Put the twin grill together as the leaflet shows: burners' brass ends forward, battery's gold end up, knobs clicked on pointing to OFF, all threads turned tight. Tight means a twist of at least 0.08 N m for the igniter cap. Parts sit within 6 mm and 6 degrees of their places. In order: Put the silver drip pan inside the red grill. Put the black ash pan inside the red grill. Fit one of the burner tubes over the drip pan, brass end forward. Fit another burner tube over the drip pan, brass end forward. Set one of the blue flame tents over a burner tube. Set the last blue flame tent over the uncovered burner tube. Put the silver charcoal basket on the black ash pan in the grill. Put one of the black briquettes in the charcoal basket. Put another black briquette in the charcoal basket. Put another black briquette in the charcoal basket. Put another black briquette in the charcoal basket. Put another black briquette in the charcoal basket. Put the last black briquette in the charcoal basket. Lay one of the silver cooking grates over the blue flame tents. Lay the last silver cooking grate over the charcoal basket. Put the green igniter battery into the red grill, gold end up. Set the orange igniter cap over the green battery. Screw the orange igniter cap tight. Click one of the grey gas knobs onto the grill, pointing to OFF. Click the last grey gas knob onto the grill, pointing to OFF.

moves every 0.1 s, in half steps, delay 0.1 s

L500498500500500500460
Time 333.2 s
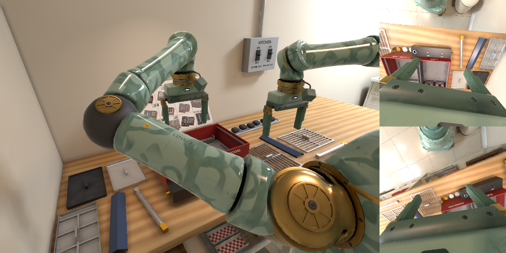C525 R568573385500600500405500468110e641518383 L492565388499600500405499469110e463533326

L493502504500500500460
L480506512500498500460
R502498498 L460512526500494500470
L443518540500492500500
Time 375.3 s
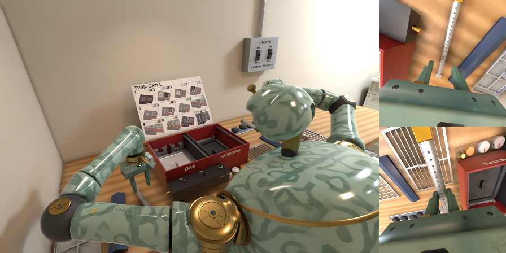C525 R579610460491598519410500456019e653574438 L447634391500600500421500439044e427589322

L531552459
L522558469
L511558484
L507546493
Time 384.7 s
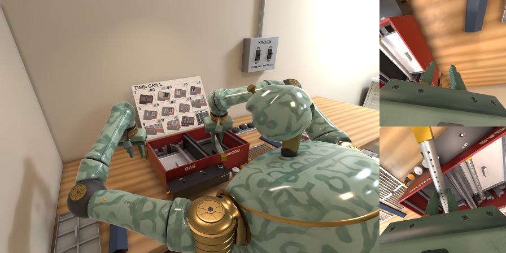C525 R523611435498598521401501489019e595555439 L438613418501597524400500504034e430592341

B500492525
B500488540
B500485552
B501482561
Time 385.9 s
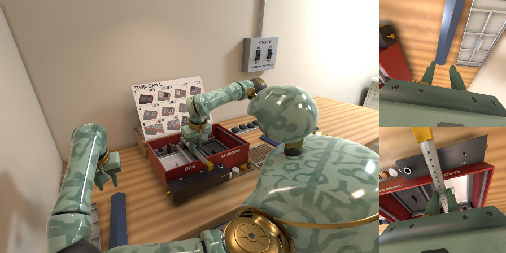C525 R499611419491598519410501455019e565555448 L425613374493597523405500469034e444592299

hold
hold
R485500505
R466502511
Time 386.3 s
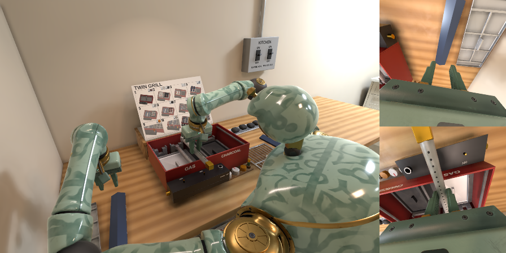C525 R498611420491598519410501456019e565556448 L425613374493597523405500469034e444592299

R440506516
R420508520
R417510523
R423508522
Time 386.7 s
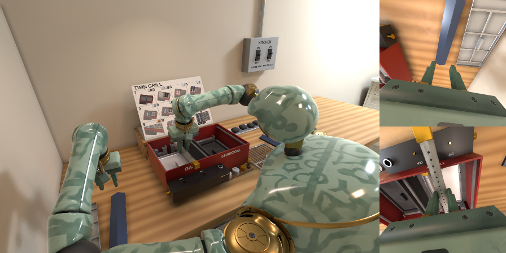C525 R480613425492598519410501456019e554561442 L425613374493597523405500469034e444592299

R446504515
R469500508
R487498505
R495498503
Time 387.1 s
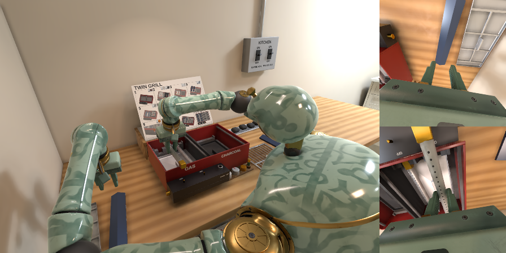C525 R474614426491598519410501456019e548565437 L425613374493597523405500469034e444592299

hold
hold
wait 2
R502498498500502500500
hold
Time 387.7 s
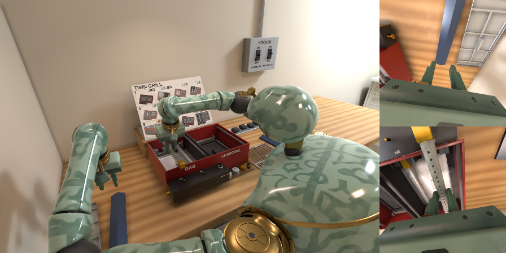C525 R473614426491598519410501456019e548565437 L425613374493597523405500469034e444592299

hold
hold
R494500511
R489504525
R483506538500498500500
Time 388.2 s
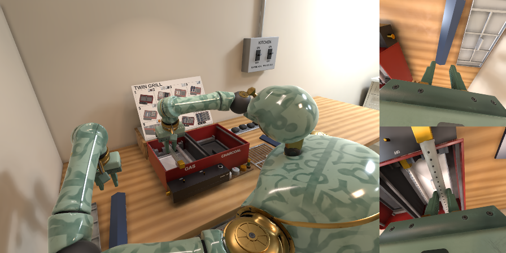C525 R472615428491598519410501456019e547566437 L425613374493597523405500469034e444592299

R480506543
R485506536
R490506522502500502500
R494516509
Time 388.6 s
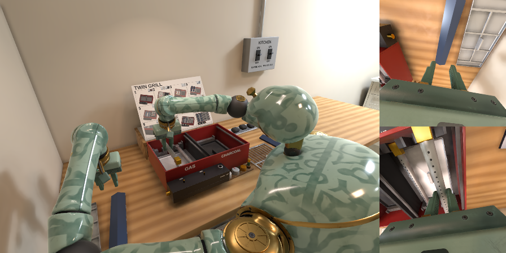C525 R468617436492598519410501456019e545570436 L425613374493597523405500469034e444592299

R498530502
R502548500
R502560500
R502554500
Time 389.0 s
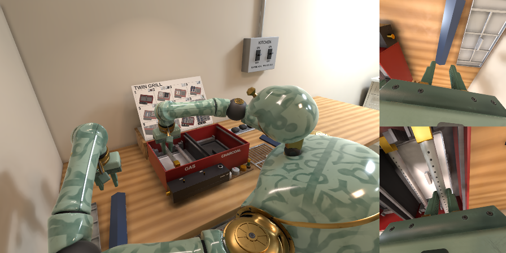C525 R468625437491598520410501456019e544575439 L425613374493597523405500469034e444592299

R502540500
R502532500
R502528500
R502528500
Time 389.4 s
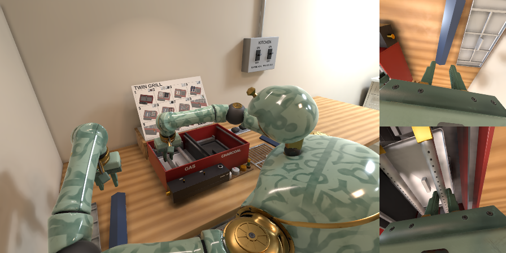C525 R468634437491597521410501456020e544579440 L425613374493597523405500469034e444592299

R502524500
R502526500
hold
R502526500
